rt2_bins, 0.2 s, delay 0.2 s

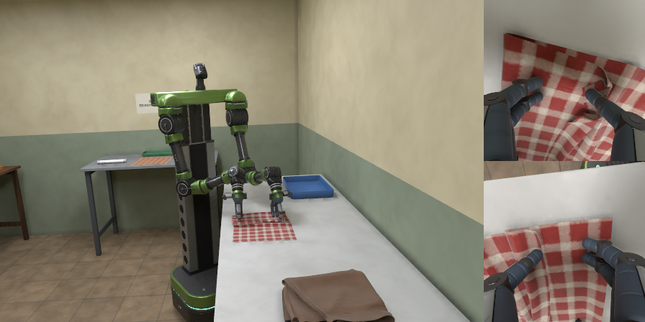R 479 -49 19, -1 1 -100, -84 54 1, 55, tips 0 -39 145, 12 33 147, -12 32 147. L 605 113 17, -1 1 -100, 94 -35 -1, 59, tips 0 38 145, 12 -38 146, -12 -38 146. Base. Camera 1992 -1003 709, -82 53 -21, 55 83 -4

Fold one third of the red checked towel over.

0 130 127 128 128 128 128 112 128 127 128 128 131 128 128 131 128 130 128 127 128 128 127 134 128 131 128 128 125 128 128 125 128 128 128 128
